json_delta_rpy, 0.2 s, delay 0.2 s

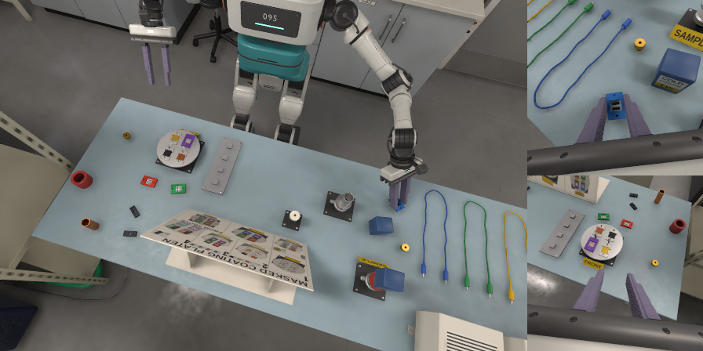R 412 -318 191, 56 10 -82, 17 -99 0, 44. L 580 584 25, 44 37 -82, 64 -77 0, 33. Base. Camera 982 147 910, -40 -5 -92, -23 97 4

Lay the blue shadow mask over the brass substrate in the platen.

{"left": {"position": {"x": -5.7, "y": -43.2, "z": 8.0}, "rotation": {"roll": 0.3, "pitch": 0.2, "yaw": -1.4}, "grip": 0.00}}
